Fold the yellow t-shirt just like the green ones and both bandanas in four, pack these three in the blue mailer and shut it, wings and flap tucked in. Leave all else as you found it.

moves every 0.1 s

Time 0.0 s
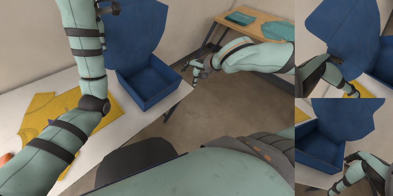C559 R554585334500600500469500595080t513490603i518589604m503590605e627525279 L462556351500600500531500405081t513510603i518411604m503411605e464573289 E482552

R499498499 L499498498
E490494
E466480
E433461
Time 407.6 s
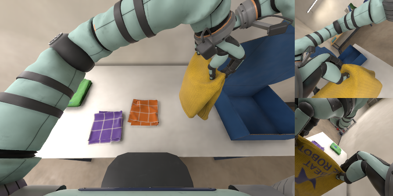C555 R551548340480598504404479519003t513525605i518540605m504541606e625533280 L551548307509600500401509495004t512466603i517449605m503450606e459535311 E500548

B499464500
B499457500
B498450500
B498444500
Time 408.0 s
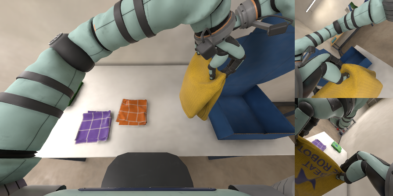C555 R550548340479598504404479519003t513525605i518540605m504541606e624533280 L551548307509600500400509495004t512466603i517449605m503450606e458535311 E500548

B498440500
B498436500
L500499499 B498434500
B498432500
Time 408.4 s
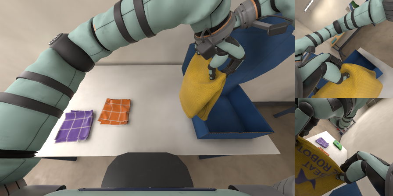C555 R550548340479598504404479519003t513525605i518540605m504541606e623534280 L551548307508600500400508495004t512466603i517449605m503450606e457535312 E500548

B498432499
B498433499
B498436500
B498439500
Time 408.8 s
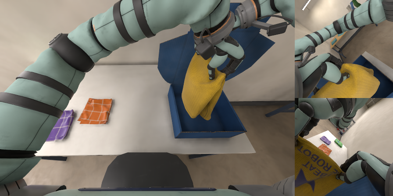C555 R550549340479598504404479519003t513525605i518540605m504541606e622533281 L550549307508600500400508495004t512466603i517449605m503450606e456535311 E500548

L497498499500500499500 B498443500
B499449500
B499456500
B499462500
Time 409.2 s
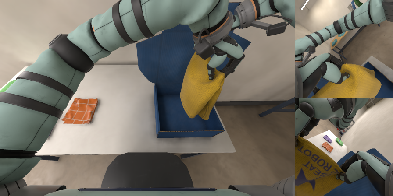C555 R549549340479598504404479519003t513525605i518540605m504541606e621533281 L550549307509600500400509495004t512466603i517449605m503450606e455535312 E500548

L496498498 B499470500
B499479500
B499488500
hold
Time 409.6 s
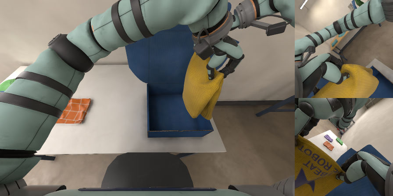C555 R549549340479598504404478519003t513525605i518540605m504541606e621533281 L550549307509600500400509495004t512466603i517449605m503450606e454535312 E500548

hold
hold
hold
hold
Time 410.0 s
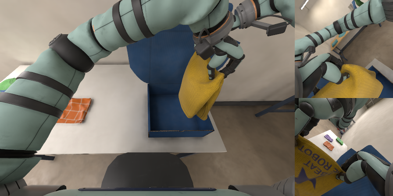C555 R550548340479598504404479519003t513525605i518540605m504541606e623533280 L551548307509600500401509495004t512466603i517449605m503450606e457535311 E500548

hold
hold
hold
hold
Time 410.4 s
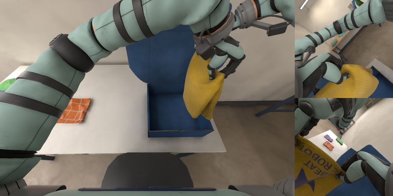C555 R550549340479598504404479519003t513525605i518540605m504541606e622533281 L550549307509600500400509495004t512466603i517449605m503450606e456535312 E500548

hold
hold
hold
hold
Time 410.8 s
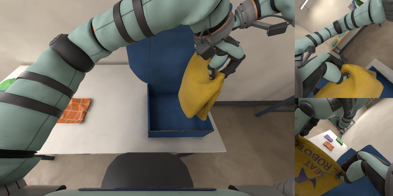C555 R550549340479598504404479519003t513525605i518540605m504541606e623534280 L551549307509600500400509495004t512466603i517449605m503450606e456535312 E500548

hold
hold
hold
hold
